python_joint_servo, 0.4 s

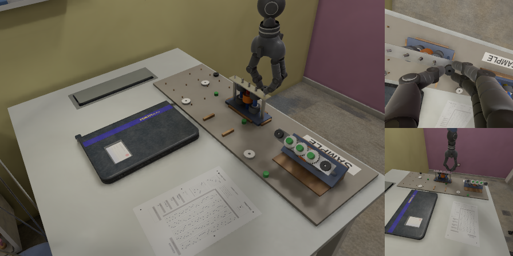R joints 98 78 -116 83 -74 2 -147, 630 -806 166, -1 -3 -100, -46 -89 3, 13, tips 0 -20 176, 15 16 178, -15 15 178. Torso joints 791. Base. Camera -230 -836 705, 72 25 -65, 27 -96 -7
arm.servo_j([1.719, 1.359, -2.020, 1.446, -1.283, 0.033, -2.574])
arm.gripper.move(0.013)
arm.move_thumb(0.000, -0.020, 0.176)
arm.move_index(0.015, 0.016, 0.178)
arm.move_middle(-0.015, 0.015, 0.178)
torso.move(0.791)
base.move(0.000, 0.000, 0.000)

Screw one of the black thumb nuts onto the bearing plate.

arm.servo_j([1.706, 1.357, -2.021, 1.443, -1.268, 0.032, -2.572])
arm.gripper.move(0.000)
arm.move_thumb(0.000, -0.012, 0.173)
arm.move_index(0.015, 0.010, 0.176)
arm.move_middle(-0.015, 0.008, 0.176)
